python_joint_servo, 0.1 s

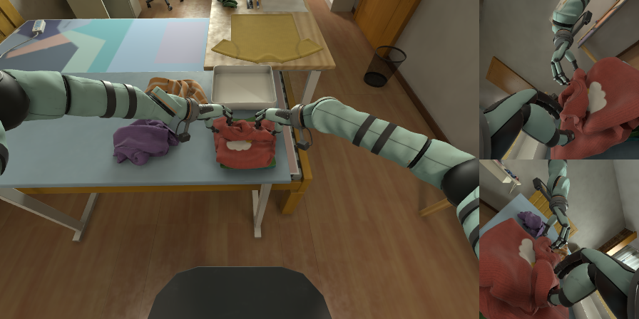R joints 55 46 -58 86 96 -32 -17, 568 -75 871, 18 29 -94, 49 80 35, 30, tips 13 18 104, 18 61 106, 4 60 105. L joints 89 44 -110 79 15 12 72, 581 53 871, 14 -27 -95, -45 84 -31, 31, tips 12 -18 105, 18 -61 105, 3 -61 105. Torso joints 257. Base. Head 0 50. Camera 127 0 1371, 55 0 -83, 0 -100 0
right.servo_j([0.966, 0.800, -1.013, 1.493, 1.669, -0.559, -0.305])
right.gripper.move(0.030)
right.move_thumb(0.013, 0.018, 0.104)
right.move_index(0.018, 0.061, 0.106)
right.move_middle(0.004, 0.060, 0.105)
left.servo_j([1.561, 0.766, -1.918, 1.374, 0.264, 0.211, 1.253])
left.gripper.move(0.031)
left.move_thumb(0.012, -0.018, 0.105)
left.move_index(0.018, -0.061, 0.105)
left.move_middle(0.003, -0.061, 0.105)
torso.move(0.257)
base.move(0.000, 0.000, 0.000)
head.move(0.001, 0.874)

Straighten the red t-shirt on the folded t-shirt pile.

right.servo_j([0.969, 0.803, -1.012, 1.495, 1.671, -0.562, -0.302])
right.move_thumb(0.013, 0.017, 0.105)
right.move_index(0.018, 0.060, 0.106)
right.move_middle(0.004, 0.061, 0.106)
left.servo_j([1.565, 0.769, -1.920, 1.377, 0.264, 0.213, 1.254])
left.gripper.move(0.030)
left.move_index(0.018, -0.060, 0.105)
head.move(0.003, 0.871)
